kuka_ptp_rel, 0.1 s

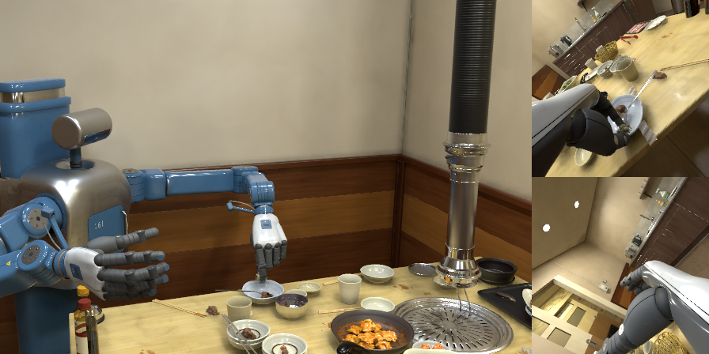R joints 24 80 -5 107 35 -20 145, 795 -555 1119, 74 64 18, 65 -76 -1, 136, tips 21 -16 175, 30 148 177, 6 149 178, -18 150 173, -40 147 146. L joints 87 50 -79 109 88 -58 5, 713 120 778, 3 -4 -100, -58 81 -5, 1, tips 22 -57 177, 22 -96 178, 9 -62 100, -14 -58 89, -31 -56 80. Torso joints 70. Camera 1516 -1499 1568, -42 87 -25, 90 44 1

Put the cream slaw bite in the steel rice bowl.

L: PTP_REL {A1 0.09, A2 -0.20, A3 0.04, A4 -0.12, A5 0.01, A6 -0.11, A7 0.09}
L: GRIP(0.0)
L: SET_thumb({thumb_x 0.0, thumb_y -1.2, thumb_z -0.6})
